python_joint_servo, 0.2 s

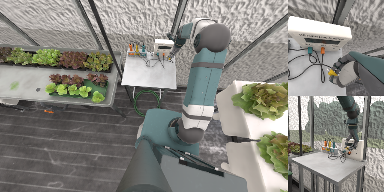R joints -10 45 82 46 42, 633 133 125, -41 34 -85, 75 -41 -52, 12, tips 15 34 124, 24 62 125, 7 61 124. Torso joints 697. Camera -6 187 773, 35 9 -93, 25 -97 0
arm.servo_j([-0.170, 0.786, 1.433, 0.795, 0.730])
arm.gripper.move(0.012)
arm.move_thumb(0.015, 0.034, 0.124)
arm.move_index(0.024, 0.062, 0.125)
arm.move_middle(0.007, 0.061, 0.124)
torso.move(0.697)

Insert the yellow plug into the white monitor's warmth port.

arm.servo_j([-0.149, 0.772, 1.483, 0.745, 1.079])
arm.gripper.move(0.000)
arm.move_thumb(0.018, 0.052, 0.117)
arm.move_index(0.023, 0.054, 0.123)
arm.move_middle(0.006, 0.052, 0.120)
